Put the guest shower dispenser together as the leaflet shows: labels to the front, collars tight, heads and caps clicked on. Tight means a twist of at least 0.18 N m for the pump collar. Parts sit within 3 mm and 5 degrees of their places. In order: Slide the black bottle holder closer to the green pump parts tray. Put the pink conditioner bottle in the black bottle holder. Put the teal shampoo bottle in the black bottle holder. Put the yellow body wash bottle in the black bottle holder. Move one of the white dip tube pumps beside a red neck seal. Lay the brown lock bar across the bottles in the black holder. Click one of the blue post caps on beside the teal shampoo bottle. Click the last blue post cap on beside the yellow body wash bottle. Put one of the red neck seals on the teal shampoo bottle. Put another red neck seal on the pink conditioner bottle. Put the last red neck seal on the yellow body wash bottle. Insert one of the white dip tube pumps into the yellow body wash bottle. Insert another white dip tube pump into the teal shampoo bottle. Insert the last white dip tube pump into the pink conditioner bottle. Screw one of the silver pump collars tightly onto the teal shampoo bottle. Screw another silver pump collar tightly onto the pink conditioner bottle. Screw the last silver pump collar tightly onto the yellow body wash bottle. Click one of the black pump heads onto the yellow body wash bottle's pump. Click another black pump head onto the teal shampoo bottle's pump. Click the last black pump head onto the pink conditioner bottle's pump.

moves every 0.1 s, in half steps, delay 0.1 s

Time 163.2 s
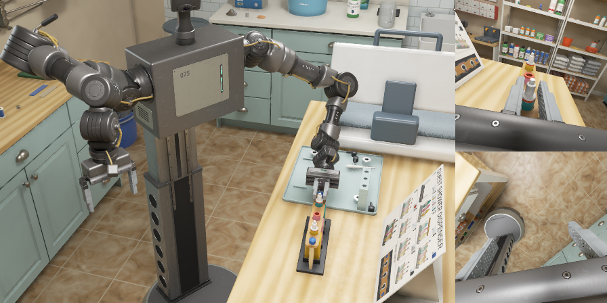C532 R422713523500600500420500440110e375625561 L568772603476505403403500524022e601726714

L530492551518468496500
L547516587530450498500
L557530614540436502500
L564536629545428506500
L566538634545426510500e483498553
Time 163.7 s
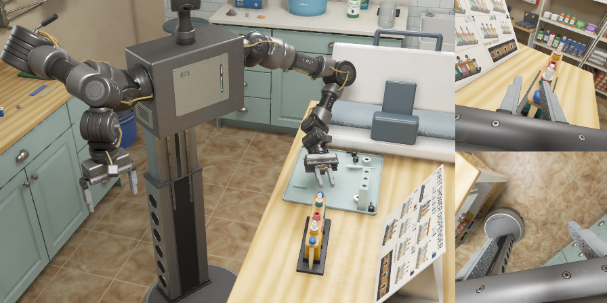C532 R422712523500600500420500440110e375625561 L582776628524535409403499475029e600721730

L566540636543426516500e484506539
L564540640541424521500e483512528
L560542641537424526500e480514531
L557540644533424531500e487498531
L546532621526436528500e497476526
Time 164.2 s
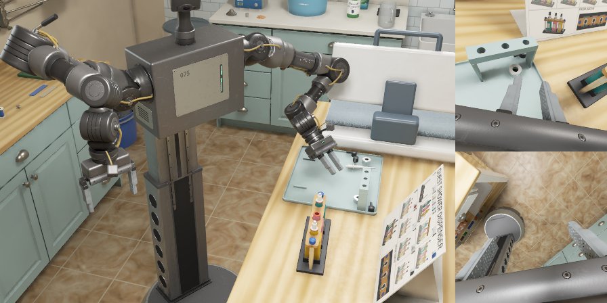C532 R422713522500600500420500440110e375625561 L595785659555566449433499426029e596721740

L530518575517458519500
L519510537509476512500
L511508521504484508500
L507506522504486508500e512444515
L503506520503488510500e515436512
